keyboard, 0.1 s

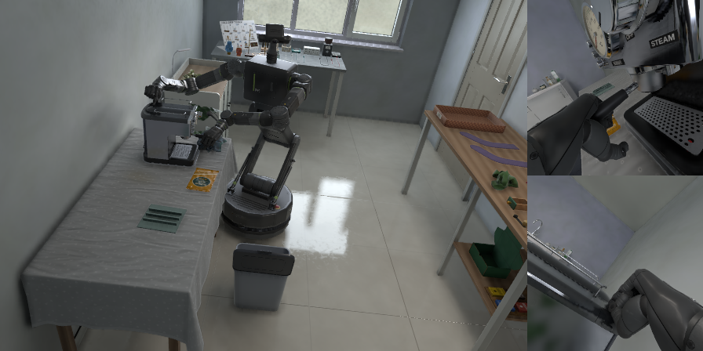R -499 849 1993, -2 59 -81, 0 -81 -59, 0, tips 19 46 80, 17 48 125, 6 44 74, -10 40 66, -22 39 60. L -229 1051 1917, -39 88 -26, 29 39 88, 11, tips 15 -14 124, 20 -40 65, 5 -40 64, -11 -38 59, -21 -38 54. Base. Camera 1887, 5 53 85, 100 -10 0

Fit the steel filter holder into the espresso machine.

R> index 0 -1 0 L> a2 f1 z2
